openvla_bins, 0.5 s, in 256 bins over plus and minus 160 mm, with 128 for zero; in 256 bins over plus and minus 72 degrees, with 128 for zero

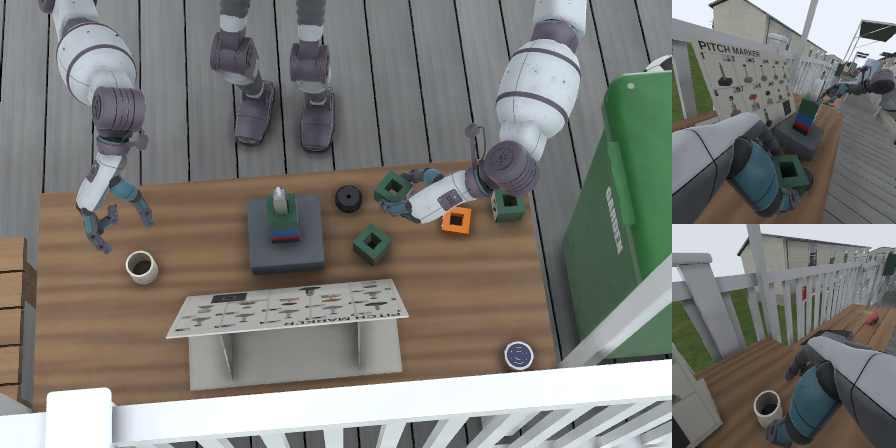R -417 17 1816, 35 74 58, -82 54 -20, 48, tips 22 11 154, 21 105 154, 9 54 93. L 122 -66 1836, -54 -16 83, 62 -74 26, 31, tips 22 -23 153, 22 -93 155, 9 -55 79. Camera 1804, -1 -36 -93

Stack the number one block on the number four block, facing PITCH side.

128 128 128 128 128 128 104 128 128 128 128 128 128 128 128 128 123 139 91 127 115 94 34 128 129 128 128 127 127 128 128 128
